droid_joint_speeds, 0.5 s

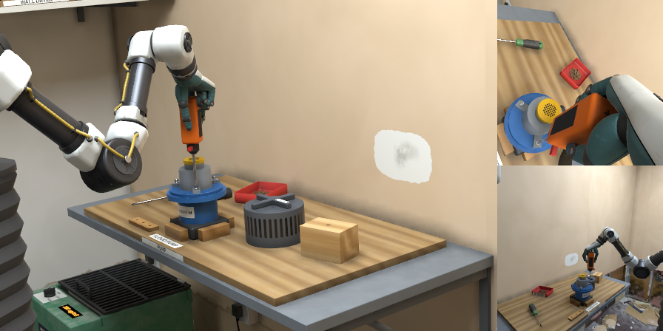R joints 32 23 110 28 -102 4, 525 -312 301, 0 3 -100, 99 11 1, 35, tips 11 20 123, 24 69 125, 6 71 125, -11 43 56, -22 42 51. Torso joints 449. Base. Camera -1112 -1277 640, 87 44 -23, 43 -90 -7

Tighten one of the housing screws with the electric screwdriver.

[0.04, 0.01, 0.02, 0.03, -0.03, 0.01, 0.79, 0.006, 0.003, 0.000, -0.001, 0.003, 0.001, 0.000, 0.000, 0.000, 0.000, 0.000, 0.000, 0.000, 0.000, 0.000, 0.000, 0.000, 0.000, 0.000]
